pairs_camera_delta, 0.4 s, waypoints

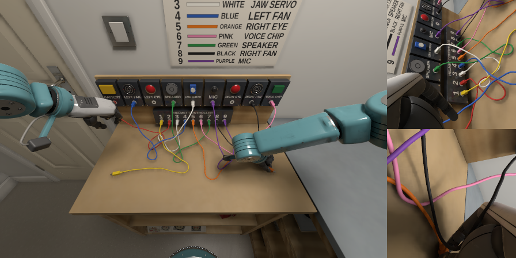R 289 150 521, 47 81 36, 58 -59 56, 0, tips 15 41 124, 15 61 127, 6 36 72. L -267 -17 432, -24 39 89, -81 42 -40, 11, tips 14 -28 124, 16 -65 125, 7 -44 74. Base. Head 0 46. Camera 494, 0 -70 -72

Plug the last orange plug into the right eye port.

R: position x=+20 y=+8 z=-24 rotation rx=-0.3 ry=-0.2 rz=+0.2 grip=+1 thumb thumb_x=+4 thumb_y=+27 thumb_z=-13 index index_x=+5 index_y=-28 index_z=-11 middle middle_x=+0 middle_y=+0 middle_z=+0 | L: position x=+0 y=+0 z=+0 grip=-1 thumb thumb_x=+0 thumb_y=+0 thumb_z=+0 index index_x=+0 index_y=+1 index_z=+0 middle middle_x=+0 middle_y=+0 middle_z=-1 | head pan=+0.1 tilt=+0.0
